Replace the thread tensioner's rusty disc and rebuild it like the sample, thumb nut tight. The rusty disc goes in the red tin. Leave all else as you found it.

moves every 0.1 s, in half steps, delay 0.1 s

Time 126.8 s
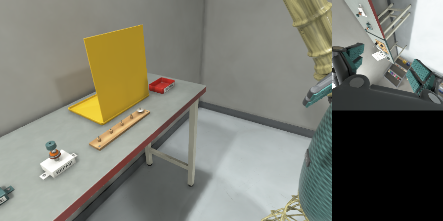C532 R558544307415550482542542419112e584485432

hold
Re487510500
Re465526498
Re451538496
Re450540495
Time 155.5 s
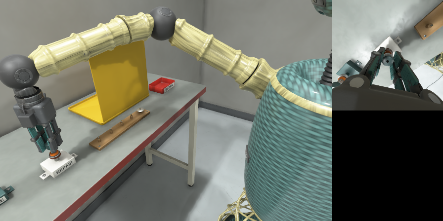C532 R405598372500600500600500495025e493529453

R501500498499394498500
R501500498499396498500
R501500498499394498500
R501500498499394498500
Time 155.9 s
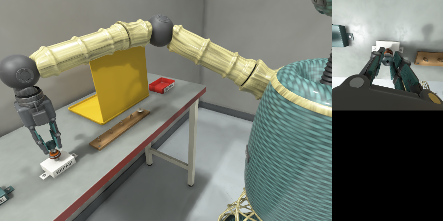C532 R405598372499600500566501575025e491536457

R501500498501396498500
R501500498502396499500
R501500498500402500500
R501500498500440500500
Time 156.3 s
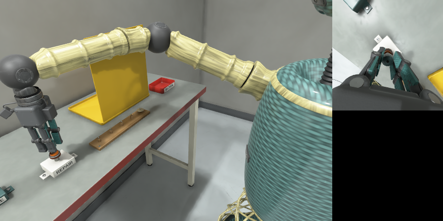C532 R405598372500600500493500600025e489542459

R501500498500486500510
R501500498500542500500e505484495
R501500498500586500500
R501496498500600500500
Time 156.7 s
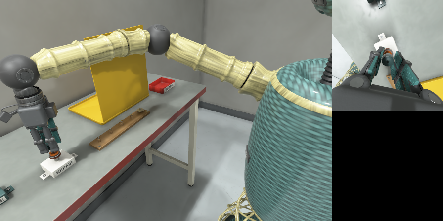C532 R405598372500600500480500598036e489543459

R500500500498602501500
R499500502500604500500
R500498500500606500500
R499498498501606502500e513466486
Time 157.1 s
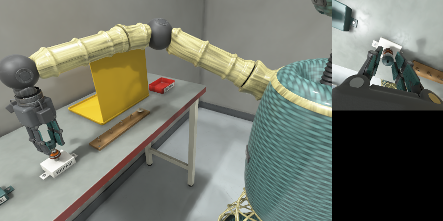C532 R405598372500600500546500589036e490538457

R500500500500608500500
R502500501500608500500
R500500500500606500500
R500498500501606502500e515464481
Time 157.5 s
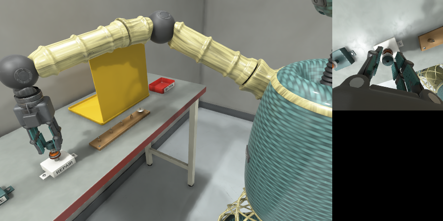C532 R405598372500600500596500528036e493531454

R500498500501606502500
R502498499500606500500
R500500500500608500500
R500500500501608502500e517460470
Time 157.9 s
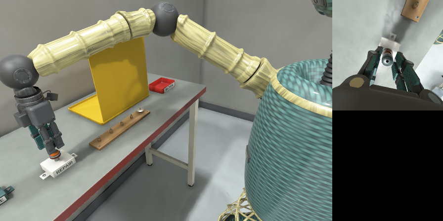C532 R406598372500600500581500441036e496524450

R502498499501602502500
R502496499500564500500
R500500500500524500500
hold
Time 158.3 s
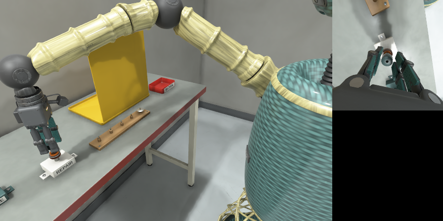C532 R406598372500600500525500403036e499517444

hold
R502500499500454500477
R500500500500410500500
R498500501499394498500e485534527
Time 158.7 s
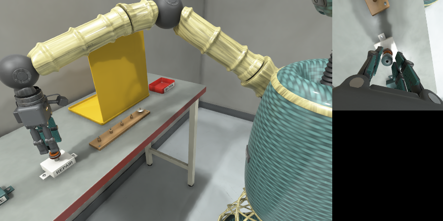C532 R406598372500600500527500404035e498518445

R499500498499392498500
R499500498499392498500
R501500498498392499500
R501500498498392499500
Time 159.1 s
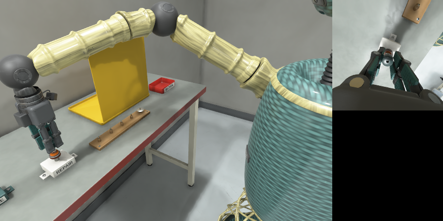C532 R405598372500600501592500461026e495525451

R501500498499392498500e488532516
R501500498499392498500
R501500498499392498500
R501500498499392498500
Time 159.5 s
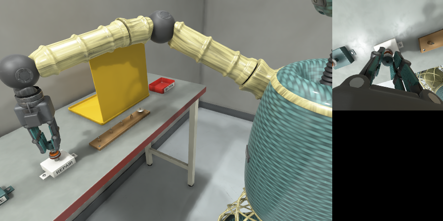C532 R405598372499600500591501540026e492532455

R501500498499394498500
R501500498501396498500
R501500498501396498500
R503500497501396498500
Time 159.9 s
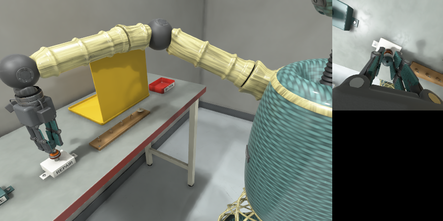C532 R405598372499600500534500594026e490539458

R501500498501400498500
R501500498500434500500
R501500498500476500510
R502500499500530500500e505484496
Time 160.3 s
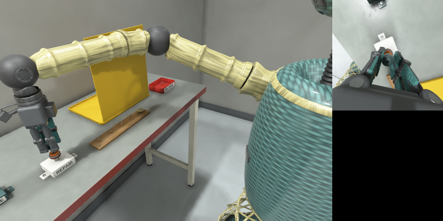C532 R405598372500600500469500595026e488545459

R502500499500576500500
R502496499500600500500
R499500498500604500500
R500500500500604500500
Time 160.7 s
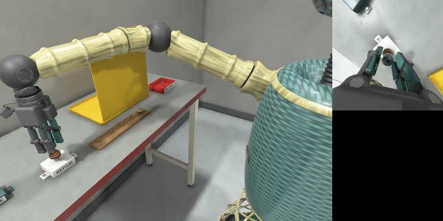C532 R406598372500600500514500599036e489541458

R502498499500606500500
R500498500500604500500
R500498500500604500500
R500500500501604502500
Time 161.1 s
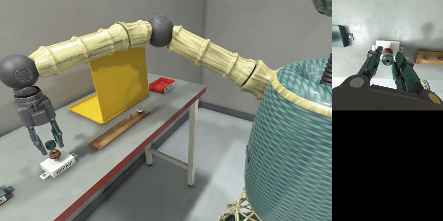C532 R406598372500600500574500567036e491535456

R500500500501604502500e514464482
R502500499500606500500
R502498499500608500500
R500498500500610500500
